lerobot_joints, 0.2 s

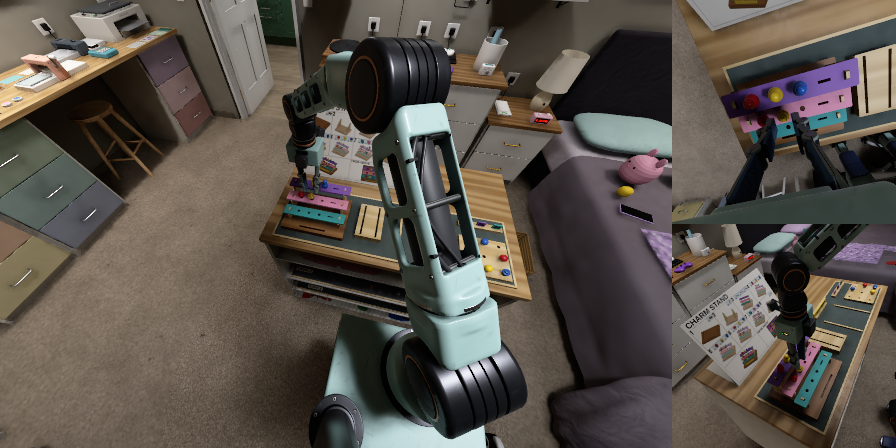R joints -30 47 12 78 -11 56 45, 499 365 157, 1 0 -100, -1 -100 0, 27. Torso joints 406. Base. Camera -11 152 730, 54 13 -83, 23 -97 0
{"j1.pos": -30.5, "j2.pos": 46.7, "j3.pos": 12.0, "j4.pos": 78.0, "j5.pos": -10.6, "j6.pos": 56.0, "j7.pos": 45.0, "grip.pos": 20, "t1.pos": 406.3, "forward.pos": 0.0, "left.pos": 0.0, "turn_left.pos": 0.0}

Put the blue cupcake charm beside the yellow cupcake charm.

{"j1.pos": -27.8, "j2.pos": 41.7, "j3.pos": 12.7, "j4.pos": 82.7, "j5.pos": -10.2, "j6.pos": 56.3, "j7.pos": 43.4, "grip.pos": 29, "t1.pos": 406.6, "forward.pos": 0.1, "left.pos": 0.0, "turn_left.pos": 0.0}
